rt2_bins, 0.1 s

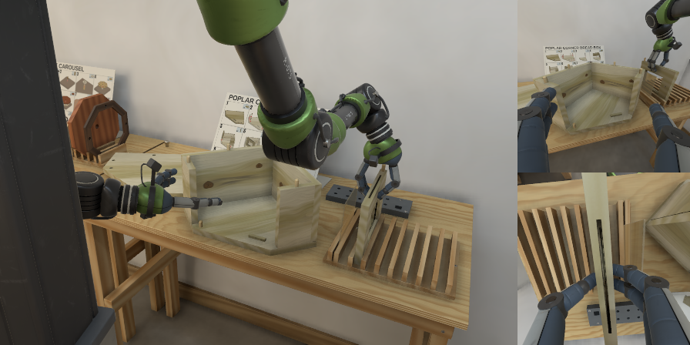R 600 -483 154, 1 2 -100, 26 97 2, 14, tips 0 -14 145, 12 16 146, -12 16 146. L 415 -59 207, 86 -47 -17, -49 -86 -9, 126, tips 0 75 145, 12 -74 147, -12 -74 147. Base. Camera -421 -355 654, 90 15 -42, 18 -98 2

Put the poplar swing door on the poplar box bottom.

0 128 128 138 127 127 129 255 128 128 128 128 128 128 128 128 128 128 128 128 128 128 128 0 128 128 128 128 128 128 128 128 128 128 128 128
